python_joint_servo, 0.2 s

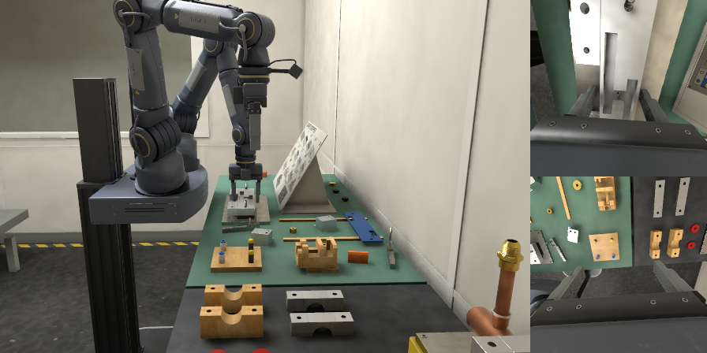R joints 33 1 2 90 -17 79 -30, 333 -475 314, 0 0 -100, 0 -100 0, 110. L joints -50 51 -15 120 -10 22 138, 310 -4 39, 0 1 -100, 100 -1 0, 68. Torso joints 583. Base. Camera 317 -1365 449, 4 97 -24, 100 -4 0
right.servo_j([0.581, 0.023, 0.028, 1.565, -0.303, 1.374, -0.521])
right.gripper.move(0.110)
left.servo_j([-0.871, 0.897, -0.268, 2.103, -0.169, 0.392, 2.404])
left.gripper.move(0.068)
torso.move(0.583)
base.move(0.000, 0.000, 0.000)

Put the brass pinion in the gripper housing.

right.servo_j([0.564, 0.028, 0.041, 1.607, -0.311, 1.340, -0.490])
right.gripper.move(0.070)
left.servo_j([-0.884, 0.838, -0.272, 2.108, -0.166, 0.447, 2.397])
